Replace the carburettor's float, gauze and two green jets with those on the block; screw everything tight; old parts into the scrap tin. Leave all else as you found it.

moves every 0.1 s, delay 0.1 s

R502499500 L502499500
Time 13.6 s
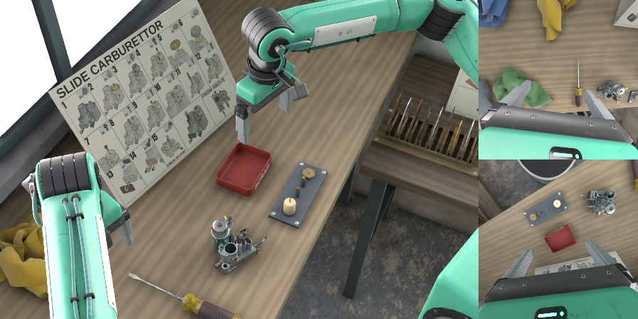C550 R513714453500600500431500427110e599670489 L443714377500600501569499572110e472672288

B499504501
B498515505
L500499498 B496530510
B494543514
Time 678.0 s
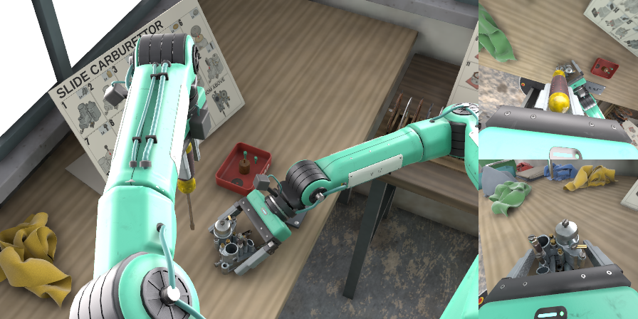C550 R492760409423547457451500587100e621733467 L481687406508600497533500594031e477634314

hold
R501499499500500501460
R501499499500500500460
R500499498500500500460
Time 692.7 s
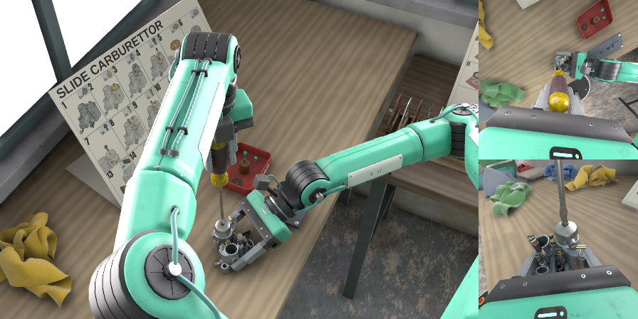C550 R492760409423547456451501587075e621733467 L494695414503600491594500534031e478643327

hold
L499500498500522500500e500504504
L499500499500545500500
L499500499500553500500e496511506
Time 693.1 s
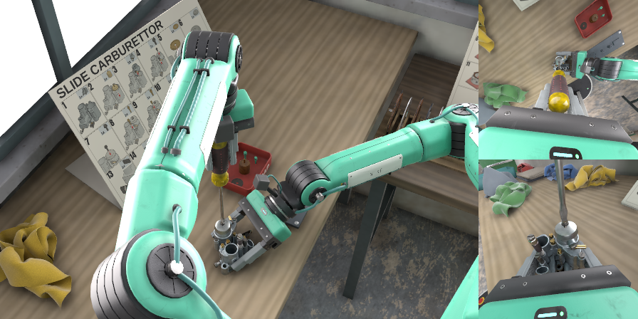C550 R492760409423547456451501587075e621733467 L493695414501600491599500512031e477645327

L499500499500553500500
L499500499500554499500e494510502
L499500499500554499500
L500500499500554499500e492510500
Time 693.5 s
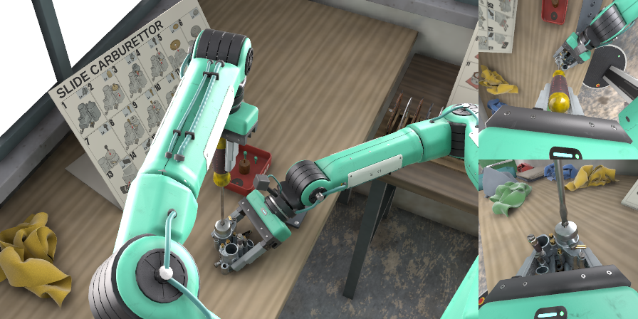C550 R492760409423547456451501587075e621733467 L493695415494600493577500436031e475648328

L500500500499553499500
L500500500499553499500
L501500499499554499500e491512498
L501500499499554499500
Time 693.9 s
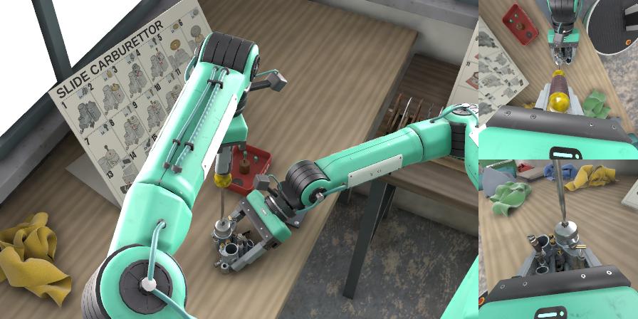C550 R492760409423547456451501587075e621733467 L492695415490599499508500400031e471652327

L501500499499554499500e491513499
L501500499499553499500
L502500499499553499500e491515499
L501500499499554499500
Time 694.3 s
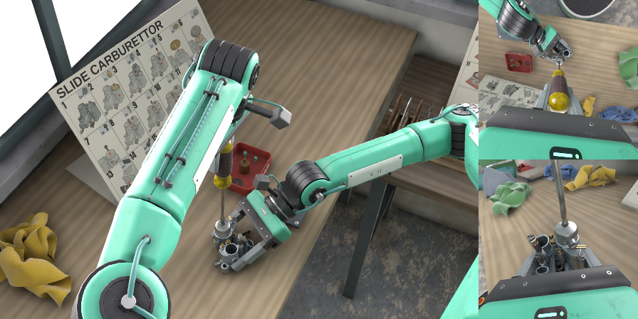C550 R492760409423547456451501587075e621733467 L493695416492599507433500425031e467658325

L502500498499550499500e494513501
L501497498499527500500
L501494498499501500500
L499494498499475500500
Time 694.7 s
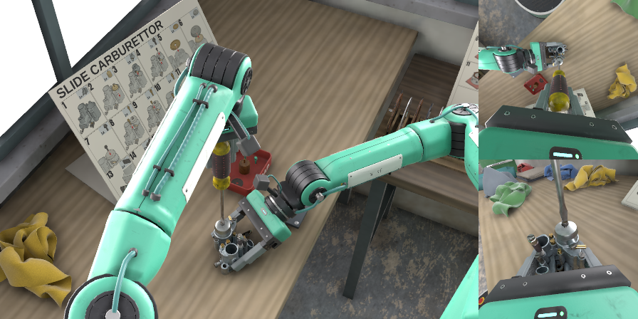C550 R492760409423547456451501587075e621733467 L493695416497599510405500470031e465660325

L499497498500456500500e508488504
L499498498500448500500
L500498497500448500500
L500499497500448500500e510489505
